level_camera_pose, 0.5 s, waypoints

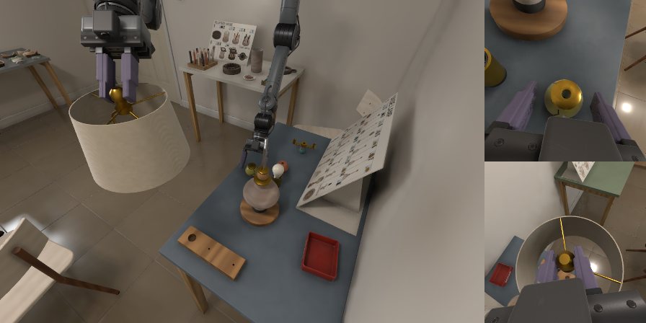R -210 167 348, 4 69 -72, -100 -1 -6, 26. L 43 660 665, -25 71 -66, -93 1 36, 80. Base. Camera 1428, 0 68 73, 100 0 0
R448542337504569428400499494026 L511665416475571434407501536080 B500500500

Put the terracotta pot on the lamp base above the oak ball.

R448542337504569428400499494015 L527653428488571430402502519080
